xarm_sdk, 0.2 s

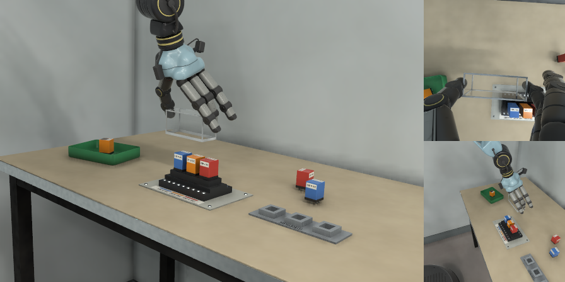R 780 109 150, 38 3 -92, 5 -100 -1, 121, tips 0 -72 177, 30 105 171, 0 72 180, -30 107 171. Camera -39 -765 347, 70 68 -21, 70 -71 4
arm.set_servo_cartesian([780.2, 109.0, 150.3, -179.4, -22.4, 2.6])
arm.set_gripper_position(673)
arm.move_thumb(0.0, -71.6, 177.2)
arm.move_index(30.3, 105.4, 171.4)
arm.move_middle(0.0, 72.2, 179.7)
arm.move_ring(-30.3, 107.2, 170.6)

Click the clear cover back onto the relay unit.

arm.set_servo_cartesian([745.3, 62.9, 154.1, -179.4, -22.1, 2.6])
arm.set_gripper_position(592)
arm.move_thumb(0.0, -38.9, 177.2)
arm.move_index(30.3, 100.4, 174.4)
arm.move_middle(0.0, 20.7, 176.9)
arm.move_ring(-30.3, 103.2, 172.5)
